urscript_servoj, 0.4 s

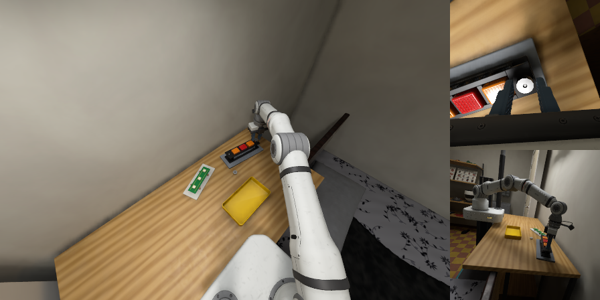R joints -46 70 41 -1 70 163, 582 532 963, 0 -1 -100, 89 -46 1, 33. Torso joints 606. Base. Head 45 50. Camera -22 204 1633, 46 45 -77, 71 -71 0
servoj([-0.7977, 1.2135, 0.7160, -0.0100, 1.2206, 2.8451])
rq_move(179)
set_torso([0.606])
set_base([0.000, 0.000, 0.0000])
set_head([0.7828, 0.8711])

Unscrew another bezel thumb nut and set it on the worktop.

servoj([-0.7976, 1.2146, 0.7147, -0.0100, 1.2214, 2.8450])
rq_move(223)
